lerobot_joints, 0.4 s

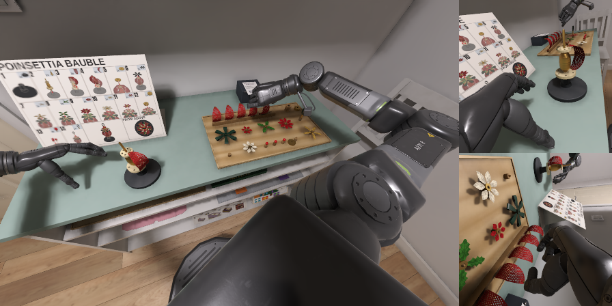R joints 108 107 -103 102 126 -50 -108, 409 -518 924, 63 -18 -75, 27 96 0, 19, tips 17 23 106, 17 71 108, 6 44 74, -10 40 66, -21 39 60. L joints 67 20 -42 50 105 -86 -49, 562 84 861, -37 -39 -85, -31 91 -29, 96, tips 15 12 123, 21 -106 124, 4 -106 125, -13 -107 122, -28 -104 102. Torso joints 230. Base. Head -43 49. Camera 98 -55 1308, 41 -44 -80, -67 -74 7
{"right_j1.pos": 108.4, "right_j2.pos": 106.6, "right_j3.pos": -103.2, "right_j4.pos": 101.8, "right_j5.pos": 125.6, "right_j6.pos": -50.2, "right_j7.pos": -107.7, "right_grip.pos": 20, "right_thumb_x.pos": 16.6, "right_thumb_y.pos": 22.9, "right_thumb_z.pos": 106.2, "right_index_x.pos": 16.7, "right_index_y.pos": 71.2, "right_index_z.pos": 107.9, "right_middle_x.pos": 6.2, "right_middle_y.pos": 43.6, "right_middle_z.pos": 74.0, "right_ring_x.pos": -9.9, "right_ring_y.pos": 40.2, "right_ring_z.pos": 65.9, "right_little_x.pos": -21.4, "right_little_y.pos": 39.1, "right_little_z.pos": 59.6, "left_j1.pos": 66.7, "left_j2.pos": 20.4, "left_j3.pos": -42.1, "left_j4.pos": 50.3, "left_j5.pos": 104.9, "left_j6.pos": -86.5, "left_j7.pos": -48.5, "left_grip.pos": 100, "left_thumb_x.pos": 15.1, "left_thumb_y.pos": 12.0, "left_thumb_z.pos": 123.1, "left_index_x.pos": 21.1, "left_index_y.pos": -105.7, "left_index_z.pos": 124.2, "left_middle_x.pos": 4.0, "left_middle_y.pos": -106.2, "left_middle_z.pos": 125.3, "left_ring_x.pos": -12.5, "left_ring_y.pos": -106.9, "left_ring_z.pos": 121.5, "left_little_x.pos": -28.1, "left_little_y.pos": -104.4, "left_little_z.pos": 102.2, "t1.pos": 229.6, "forward.pos": 0.0, "left.pos": 0.0, "turn_left.pos": 0.0, "pan.pos": -42.5, "tilt.pos": 49.0}

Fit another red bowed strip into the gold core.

{"right_j1.pos": 108.9, "right_j2.pos": 106.2, "right_j3.pos": -105.6, "right_j4.pos": 90.7, "right_j5.pos": 127.7, "right_j6.pos": -49.5, "right_j7.pos": -111.6, "right_grip.pos": 20, "right_thumb_x.pos": 16.6, "right_thumb_y.pos": 22.9, "right_thumb_z.pos": 106.2, "right_index_x.pos": 16.5, "right_index_y.pos": 70.8, "right_index_z.pos": 107.8, "right_middle_x.pos": 6.2, "right_middle_y.pos": 43.6, "right_middle_z.pos": 74.1, "right_ring_x.pos": -9.9, "right_ring_y.pos": 40.4, "right_ring_z.pos": 65.5, "right_little_x.pos": -21.2, "right_little_y.pos": 39.2, "right_little_z.pos": 59.7, "left_j1.pos": 66.9, "left_j2.pos": 20.6, "left_j3.pos": -42.0, "left_j4.pos": 50.8, "left_j5.pos": 105.0, "left_j6.pos": -86.5, "left_j7.pos": -48.1, "left_grip.pos": 100, "left_thumb_x.pos": 15.1, "left_thumb_y.pos": 12.0, "left_thumb_z.pos": 123.1, "left_index_x.pos": 21.1, "left_index_y.pos": -105.7, "left_index_z.pos": 124.2, "left_middle_x.pos": 4.0, "left_middle_y.pos": -106.2, "left_middle_z.pos": 125.3, "left_ring_x.pos": -12.5, "left_ring_y.pos": -106.9, "left_ring_z.pos": 121.5, "left_little_x.pos": -28.1, "left_little_y.pos": -104.4, "left_little_z.pos": 102.2, "t1.pos": 227.4, "forward.pos": 0.0, "left.pos": 0.1, "turn_left.pos": 0.0, "pan.pos": -42.5, "tilt.pos": 49.0}
